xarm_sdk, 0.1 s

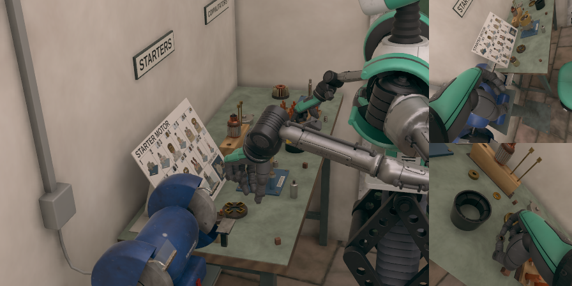R 341 -612 40, 0 0 -100, 98 18 0, 6, tips 17 32 106, 18 62 107, 7 45 63, -10 42 56, -22 42 51. L 273 370 344, 0 -1 -100, -64 77 -1, 24, tips 15 -27 124, 23 -67 125, 6 -66 125, -10 -41 66, -21 -39 60. Base. Camera 2 1356 956, 30 -85 -44, -95 -31 -5
right.set_servo_cartesian([340.6, -612.5, 40.4, 179.9, 0.0, 100.3])
right.set_gripper_position(51)
right.move_thumb(17.4, 32.4, 105.9)
right.move_index(17.9, 61.7, 107.2)
right.move_middle(6.5, 44.8, 62.8)
right.move_ring(-9.7, 42.0, 56.0)
right.move_little(-21.9, 41.7, 51.1)
left.set_servo_cartesian([273.1, 370.0, 343.5, -179.6, -0.1, -140.0])
left.set_gripper_position(216)
left.move_thumb(14.7, -27.4, 124.0)
left.move_index(23.4, -67.2, 125.0)
left.move_middle(6.2, -66.5, 124.7)
left.move_ring(-9.8, -40.5, 66.0)
left.move_little(-21.1, -39.2, 59.8)
base.move(0.0, 0.0, 0.0)

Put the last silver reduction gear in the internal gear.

right.set_servo_cartesian([347.1, -586.3, 78.6, 179.9, -0.2, 104.8])
right.set_gripper_position(0)
right.move_thumb(18.4, 38.5, 103.8)
right.move_index(18.6, 56.2, 104.9)
right.move_middle(6.5, 44.8, 62.7)
right.move_ring(-9.7, 43.1, 55.7)
right.move_little(-21.7, 42.1, 50.7)
left.set_servo_cartesian([273.1, 370.3, 343.2, -179.6, -0.1, -140.0])
left.set_gripper_position(217)
left.move_thumb(14.5, -27.3, 124.0)
left.move_middle(6.2, -66.6, 124.7)
left.move_little(-20.8, -39.2, 59.9)
base.move(0.1, 0.0, 0.0)
